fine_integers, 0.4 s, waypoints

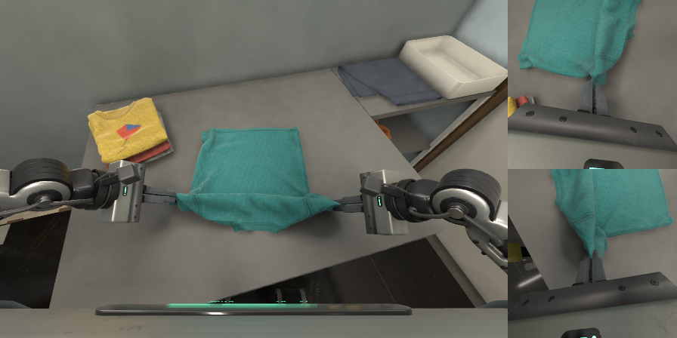R 303 -190 847, 31 46 -83, 94 0 35, 3. L 324 193 847, 29 -54 -79, -94 0 -35, 3. Base. Head 0 56. Camera 111 0 1278, 56 0 -83, 0 -100 0
30284,-18978,84687,-19832,-21563,-8730,255,32366,19282,84740,18955,-21060,9475,275,0,0,0,-6,9801

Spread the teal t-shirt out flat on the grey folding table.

28552,-19041,82160,-19791,-22040,-9840,0,30449,19362,82314,18853,-21564,10576,119,5,-1,0,-6,9777
